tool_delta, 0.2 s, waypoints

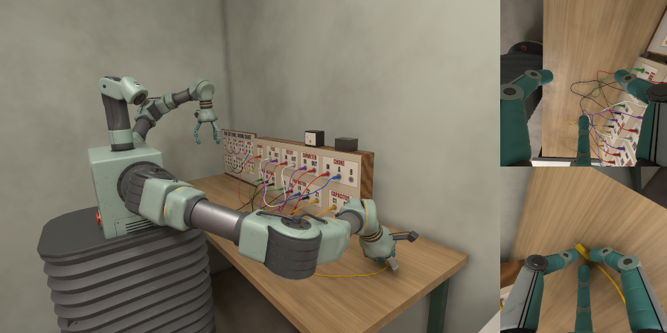R 377 481 724, 51 78 36, -64 63 -44, 19, tips 0 -17 147, 15 9 146, -15 9 147. L -200 180 1316, 2 100 6, 29 -7 96, 94, tips 0 55 146, 48 -28 147, -48 -27 147. Base. Camera 1330, -1 24 97, 100 6 0

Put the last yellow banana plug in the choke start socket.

R500513516500501501501t500500500i500500500m500500500 L500500500500500500501t500499500i500500500m500500500 B500500500
